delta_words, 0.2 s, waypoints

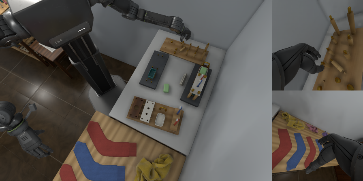R -429 642 57, 0 100 0, 54 0 -84, 81, tips 13 -10 103, 18 89 104, 3 90 105, -11 90 102, -24 88 86. L 280 891 777, -1 100 0, -89 -1 -45, 26, tips 13 -20 104, 20 -58 105, 5 -59 105, -8 -33 56, -18 -33 50. Base. Camera 978, -7 92 40, 100 8 0

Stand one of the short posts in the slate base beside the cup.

R right 0 L down 2 tipaway 0 open 1t499501500i500500500m500500500r499500500l500500500 B500500500
